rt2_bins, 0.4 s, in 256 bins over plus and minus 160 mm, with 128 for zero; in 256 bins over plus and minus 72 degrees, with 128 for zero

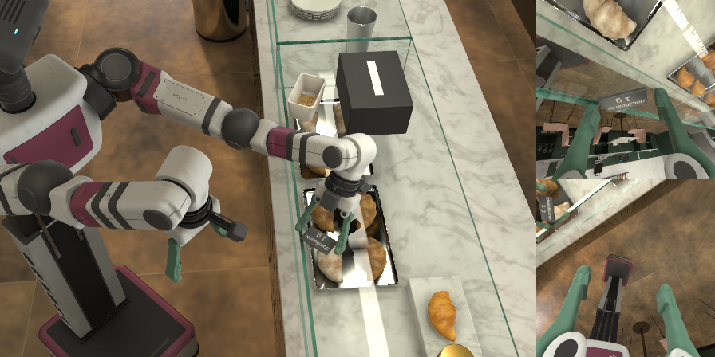R 527 9 1331, 0 0 -100, 0 -100 0, 100. L 593 288 1117, 4 -50 -87, 100 8 0, 84. Camera 968 -320 2220, -40 47 -79, 76 66 0

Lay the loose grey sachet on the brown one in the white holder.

0 126 128 128 128 128 128 0 128 128 127 128 128 128 92
